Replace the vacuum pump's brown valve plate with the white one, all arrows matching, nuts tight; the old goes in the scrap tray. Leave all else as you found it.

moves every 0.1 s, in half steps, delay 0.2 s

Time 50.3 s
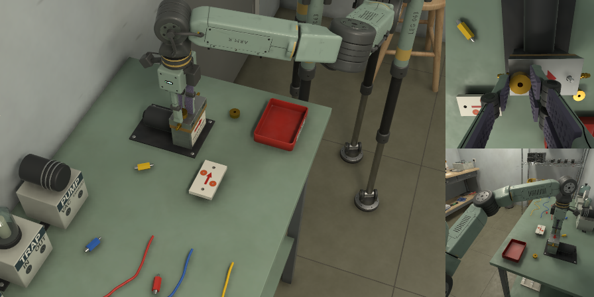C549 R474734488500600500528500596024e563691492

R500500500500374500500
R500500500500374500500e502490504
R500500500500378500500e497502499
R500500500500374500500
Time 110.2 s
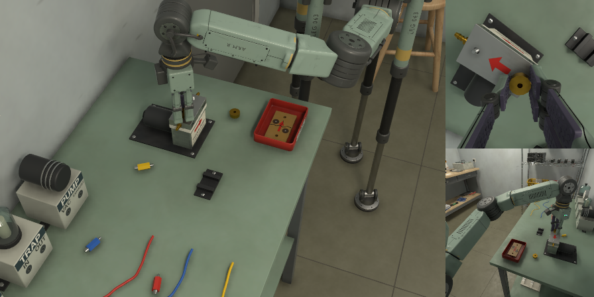C549 R474734489500600500524500403024e561699490

R498500501500462500508
R498500501500426500500
R500500500500396500500
R499500498500378500500
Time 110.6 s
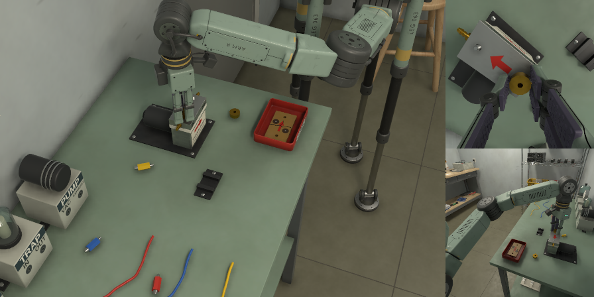C549 R474734489500600500536500407028e561699490

R499500498500376500500
R500500500500376500500
R500500500500376500500
R500500500500378500500
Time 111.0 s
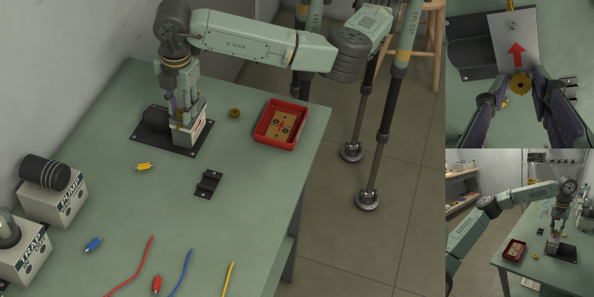C549 R474734489500600500592500461032e561696490

R500500500500374500500
R502500499500376500500
R500500500500378500500
R500500500500378500500
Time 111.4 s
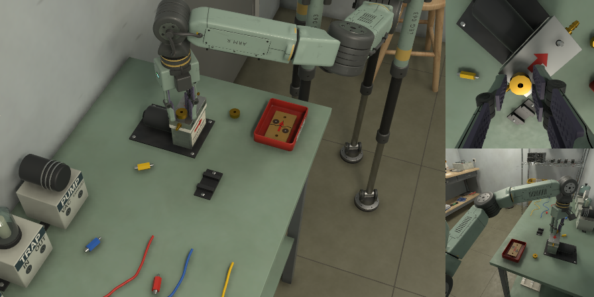C549 R474734489500600500587500549032e562693491

R500500500500374500500
R502500499500376500500
R500498500500378500500
R500500500500378500500e501496502
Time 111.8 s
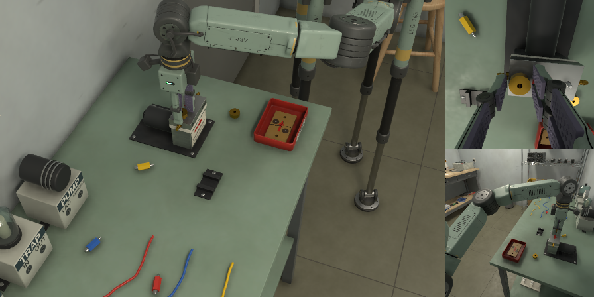C549 R474734488500600500517500599032e563689493

R500500500500376500500
R500502500500378500500e500500500
R501498502500378500500e501502497
R501500502500378500500
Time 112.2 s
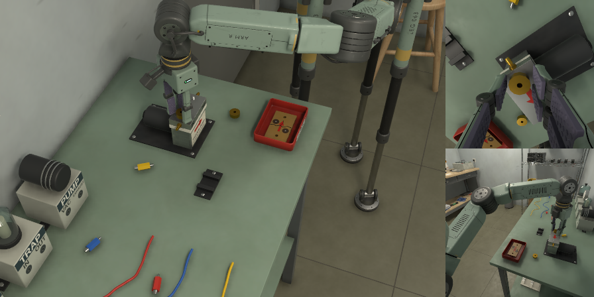C549 R474734488500600500434500575032e563687494

R502500499499376498500e499504498
R500500500500376500500
R498500501500376500500e500502500
R500500500500376500500e499506498
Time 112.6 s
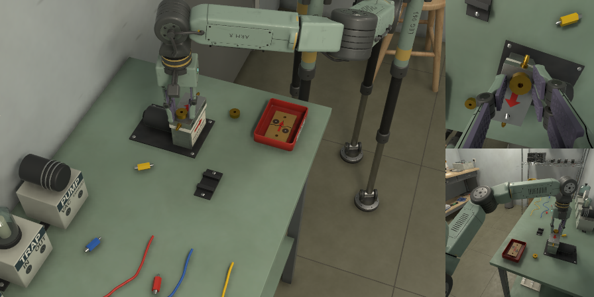C549 R474734489500600500400500495032e563687493

R500500500500384500489
R500500500500440500500
R500498500500506500500
R500500500500568500500
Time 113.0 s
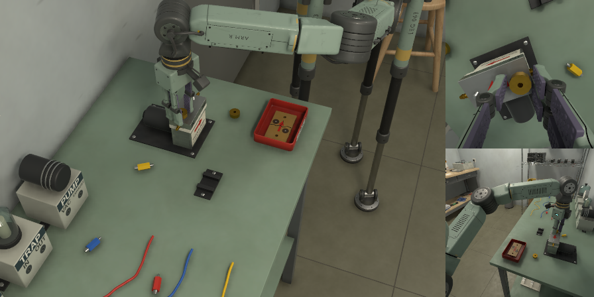C549 R474734489500600500439500421032e563687493

R500502500500604500500
R500500500500620500500
R500500500500622500500
R499500498500622500500
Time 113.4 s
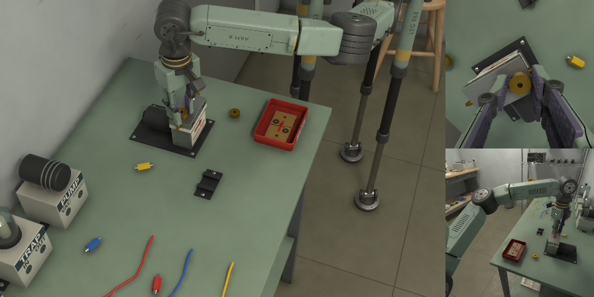C549 R474734489500600500415500447026e563689493

R499500498500622500496
R499500498500622500500
R499500498500624500500
R498500501500626500500
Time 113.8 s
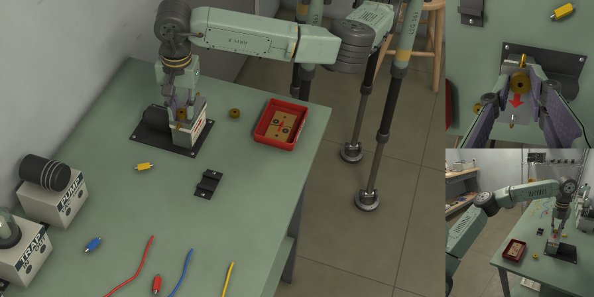C549 R474734489500600500405500532025e562692491

R498500501500624500500
R498500501500622500500
R498500501500624500500
R498500501500624500500
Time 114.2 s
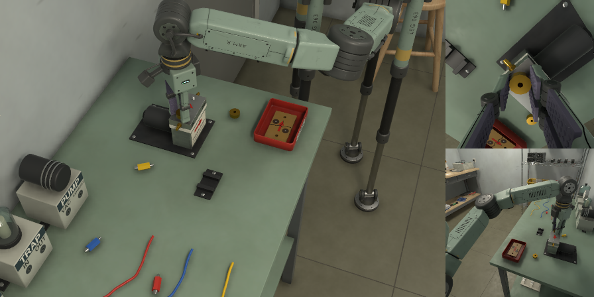C549 R474734488500600500466500594024e562696490

R498500501500624500500e500502500
R498500501500624500500
R498500501502624499500
R499500503502622499500
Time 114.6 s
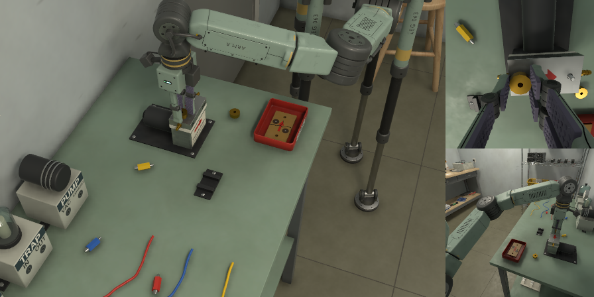C549 R474734488500600499552500586024e561698490

R499500503501622502500e501502497
R501500502501624502500e509484500
R501500502500624500500
R501500502500626500500
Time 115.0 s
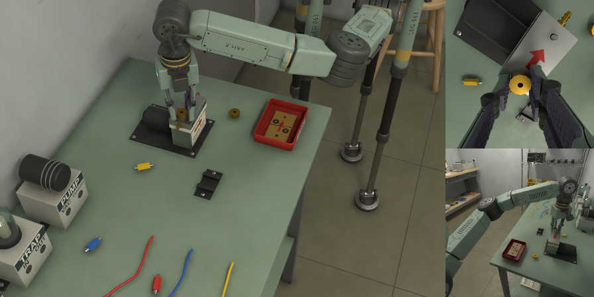C549 R474734488500600500599500513024e561699490

R501500502500624500500
R501500502502626499500
R500500500502614499510
R500500500500558500508
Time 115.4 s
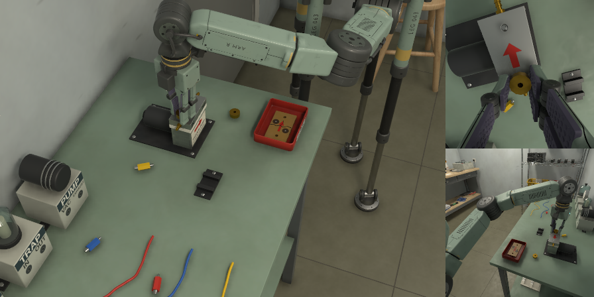C549 R474734489500600500572500431024e561699490

R500500500500496500500
R500500500500434500500
R500500500500396500500
R500500500500378500500
